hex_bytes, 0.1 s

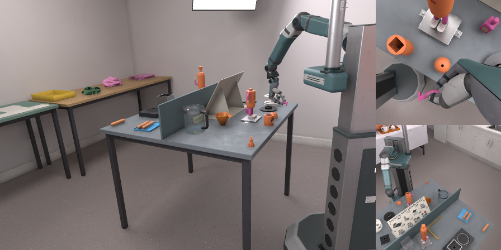R 568 425 1661, 53 54 -65, -47 83 31, 3, tips 16 34 124, 16 58 126, 7 45 63. Base. Camera 536, -2 31 95, 100 7 0

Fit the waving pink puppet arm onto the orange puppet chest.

800800800800800800FFF80080080080080080080080080087680182D
